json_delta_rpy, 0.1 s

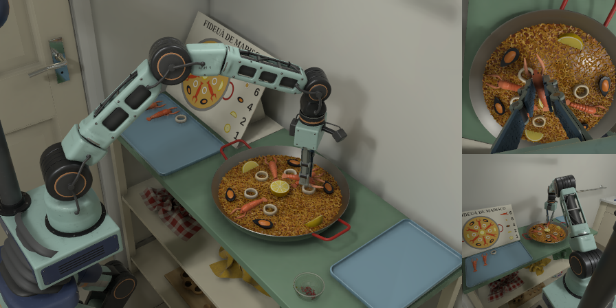R 587 -239 878, 0 0 -100, -84 -55 0, 18. Base. Camera -302 -1101 1898, 47 63 -61, 80 -59 0

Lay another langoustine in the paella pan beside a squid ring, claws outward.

{"arm": {"position": {"x": 2.2, "y": -11.7, "z": -11.3}, "rotation": {"roll": 0.0, "pitch": 0.0, "yaw": -0.3}, "grip": 0.09}}
